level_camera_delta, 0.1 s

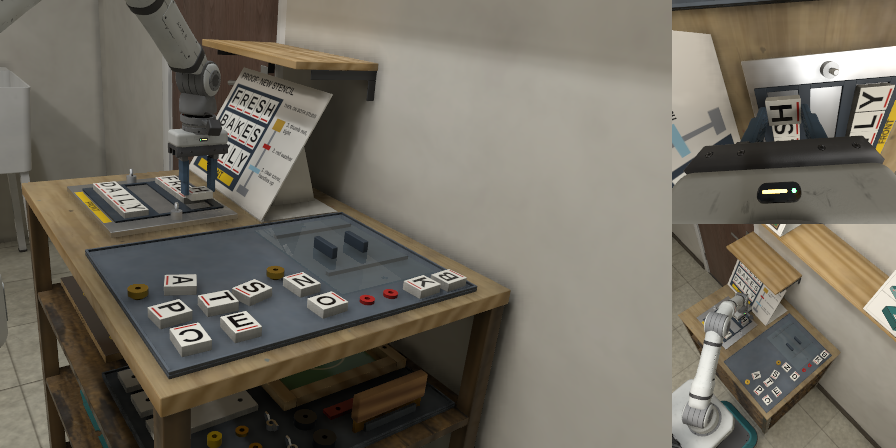R -255 378 1174, 1 100 0, -80 0 -60, 47. Base. Camera 434, 3 35 94, 100 -9 0

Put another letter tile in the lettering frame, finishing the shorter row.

R500508500499500501492
